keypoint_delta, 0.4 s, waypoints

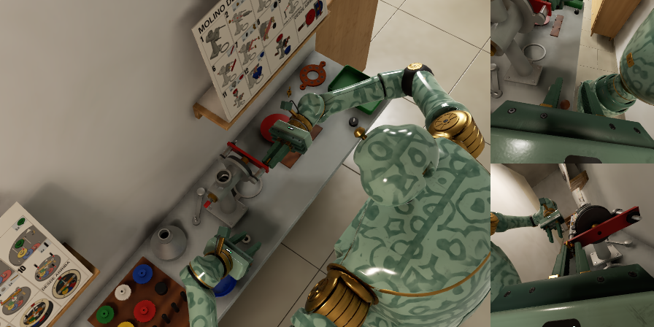R -25 1366 736, -61 0 -79, -76 27 59, 12. L -81 1381 518, 50 61 62, 78 0 -63, 37. Base. Camera 2315, -6 88 47, 100 7 0

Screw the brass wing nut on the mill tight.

R499500500489497509511501492 L500500500 B500500500
